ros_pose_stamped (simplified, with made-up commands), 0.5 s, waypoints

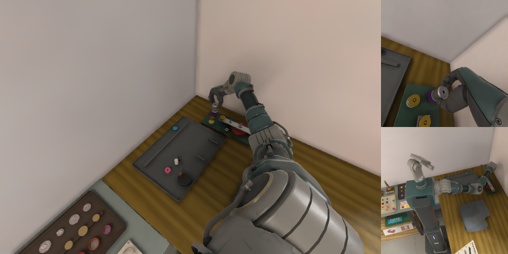R 497 -651 85, -1 1 -100, 97 -23 -1, 27, tips 15 25 124, 23 67 125, 7 67 125, -10 43 56, -22 42 51. Base. Head -46 48. Camera 108 -63 683, 47 -48 -75, -72 -70 0
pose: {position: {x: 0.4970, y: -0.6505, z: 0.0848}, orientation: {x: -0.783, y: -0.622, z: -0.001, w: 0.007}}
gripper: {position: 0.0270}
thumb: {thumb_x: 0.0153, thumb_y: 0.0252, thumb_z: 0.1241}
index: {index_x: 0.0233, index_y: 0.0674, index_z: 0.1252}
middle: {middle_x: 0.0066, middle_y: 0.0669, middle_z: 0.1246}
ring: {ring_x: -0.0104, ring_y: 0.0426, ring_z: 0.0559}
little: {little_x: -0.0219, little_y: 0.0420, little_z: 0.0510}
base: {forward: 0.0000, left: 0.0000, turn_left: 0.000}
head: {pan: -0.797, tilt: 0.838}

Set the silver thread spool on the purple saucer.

pose: {position: {x: 0.4969, y: -0.6507, z: 0.0601}, orientation: {x: -0.783, y: -0.622, z: 0.000, w: 0.007}}
gripper: {position: 0.0119}
thumb: {thumb_x: 0.0165, thumb_y: 0.0367, thumb_z: 0.1216}
index: {index_x: 0.0225, index_y: 0.0613, index_z: 0.1239}
middle: {middle_x: 0.0065, middle_y: 0.0617, middle_z: 0.1227}
ring: {ring_x: -0.0105, ring_y: 0.0423, ring_z: 0.0560}
little: {little_x: -0.0212, little_y: 0.0412, little_z: 0.0516}
base: {forward: -0.0001, left: 0.0000, turn_left: 0.000}
